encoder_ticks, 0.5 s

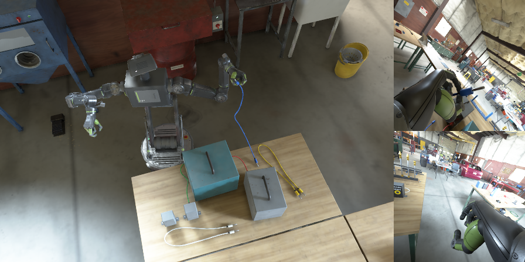R joints 51 78 -11 137 71 -90 72, 401 -302 338, 34 24 -91, 91 -34 25, 16, tips 17 25 106, 17 68 107, 6 44 74, -10 40 66, -22 39 59. L joints 11 66 88 114 59 -100 74, 219 614 528, 98 -12 -14, -14 -98 -14, 0, tips 16 -36 106, 22 -54 108, 6 -45 62, -10 -43 55, -22 -42 51. Torso joints 446. Base. Camera 1413 422 2040, -51 -4 -86, 2 100 -6
2633,2937,1927,3603,2856,1029,2867,16,17,25,106,17,68,107,6,44,74,-10,40,66,-22,39,59,2178,2803,3053,3340,2719,907,2886,0,16,-36,106,22,-54,108,6,-45,62,-10,-43,55,-22,-42,51,446,0,0,2048

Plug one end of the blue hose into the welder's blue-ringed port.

2656,2918,1912,3605,2848,1009,2869,16,17,25,107,18,69,108,6,44,75,-10,40,66,-21,39,59,2177,2800,3052,3333,2716,913,2880,1,18,-46,102,21,-45,103,6,-44,63,-10,-44,55,-22,-42,51,446,-26,-85,2086
